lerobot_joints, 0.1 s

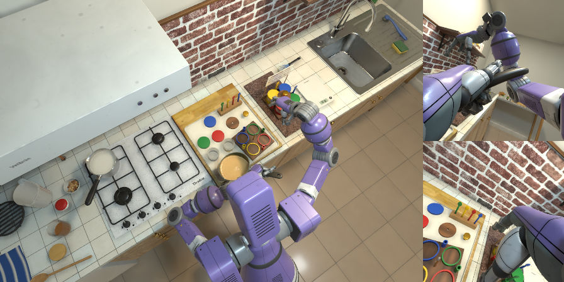R joints 101 68 -26 102 71 -105 24, 480 -398 328, 7 -1 -100, 99 -8 7, 96, tips 15 -12 123, 24 101 126, 6 107 125, -10 40 66. L joints 78 15 -67 130 49 -31 68, 245 -225 252, -51 -78 -35, -61 62 -49, 0, tips 66 -96 79, 22 -42 66, 5 -38 61, -12 -44 62. Torso joints 439. Base. Camera 114 193 1411, 34 -20 -92, -51 -86 1
{"right_j1.pos": 100.5, "right_j2.pos": 67.7, "right_j3.pos": -25.5, "right_j4.pos": 101.6, "right_j5.pos": 70.8, "right_j6.pos": -105.1, "right_j7.pos": 23.6, "right_grip.pos": 100, "right_thumb_x.pos": 15.1, "right_thumb_y.pos": -12.2, "right_thumb_z.pos": 123.0, "right_index_x.pos": 23.8, "right_index_y.pos": 101.4, "right_index_z.pos": 125.7, "right_middle_x.pos": 6.4, "right_middle_y.pos": 106.5, "right_middle_z.pos": 125.4, "right_ring_x.pos": -9.9, "right_ring_y.pos": 40.0, "right_ring_z.pos": 65.9, "left_j1.pos": 77.6, "left_j2.pos": 14.6, "left_j3.pos": -66.5, "left_j4.pos": 130.4, "left_j5.pos": 48.9, "left_j6.pos": -31.5, "left_j7.pos": 68.3, "left_grip.pos": 0, "left_thumb_x.pos": 65.6, "left_thumb_y.pos": -95.8, "left_thumb_z.pos": 78.8, "left_index_x.pos": 22.2, "left_index_y.pos": -41.8, "left_index_z.pos": 66.3, "left_middle_x.pos": 4.9, "left_middle_y.pos": -38.1, "left_middle_z.pos": 61.2, "left_ring_x.pos": -11.8, "left_ring_y.pos": -44.1, "left_ring_z.pos": 61.6, "t1.pos": 439.2, "forward.pos": 0.0, "left.pos": 0.0, "turn_left.pos": 0.0}

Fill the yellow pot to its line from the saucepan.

{"right_j1.pos": 100.4, "right_j2.pos": 67.8, "right_j3.pos": -25.5, "right_j4.pos": 101.7, "right_j5.pos": 70.8, "right_j6.pos": -105.1, "right_j7.pos": 23.6, "right_grip.pos": 100, "right_thumb_x.pos": 15.0, "right_thumb_y.pos": -12.5, "right_thumb_z.pos": 123.5, "right_index_x.pos": 24.1, "right_index_y.pos": 105.1, "right_index_z.pos": 124.9, "right_middle_x.pos": 6.4, "right_middle_y.pos": 106.7, "right_middle_z.pos": 125.4, "right_ring_x.pos": -9.9, "right_ring_y.pos": 40.1, "right_ring_z.pos": 65.2, "left_j1.pos": 79.9, "left_j2.pos": 14.5, "left_j3.pos": -66.5, "left_j4.pos": 130.7, "left_j5.pos": 49.4, "left_j6.pos": -33.5, "left_j7.pos": 68.1, "left_grip.pos": 0, "left_thumb_x.pos": 64.1, "left_thumb_y.pos": -95.8, "left_thumb_z.pos": 80.1, "left_index_x.pos": 22.3, "left_index_y.pos": -42.2, "left_index_z.pos": 61.9, "left_middle_x.pos": 5.0, "left_middle_y.pos": -42.2, "left_middle_z.pos": 55.7, "left_ring_x.pos": -11.9, "left_ring_y.pos": -46.1, "left_ring_z.pos": 57.4, "t1.pos": 439.4, "forward.pos": -0.2, "left.pos": -0.1, "turn_left.pos": 0.0}
